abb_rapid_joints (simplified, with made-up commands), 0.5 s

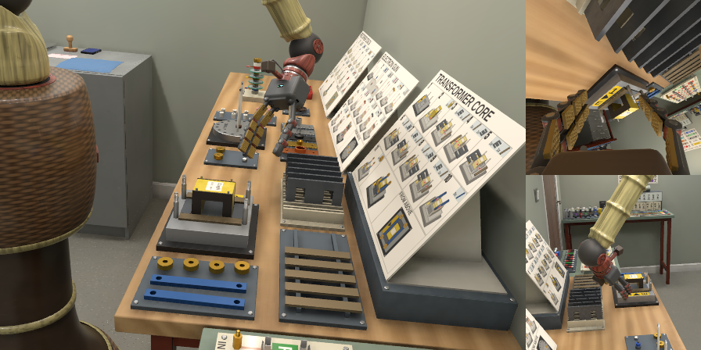R joints 10 48 15 82 -35 72 -3, 535 -239 112, -54 -47 -70, 37 -88 30, 86. Torso joints 303. Base. Camera 113 -1156 498, 39 83 -41, 92 -39 9
MoveAbsJ [9.6,47.6,15.1,81.5,-35.3,72.1,-3.2], v10, fine, tool0;
g_MoveTo 85.9;
Set_torso [302.6];
Set_base [0.0,0.0,0.0];

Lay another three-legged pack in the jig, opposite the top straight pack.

MoveAbsJ [-0.8,73.1,7.4,56.7,-52.2,96.6,-25.3], v300, fine, tool0;
g_MoveTo 130.7;
Set_base [0.2,0.1,0.0];
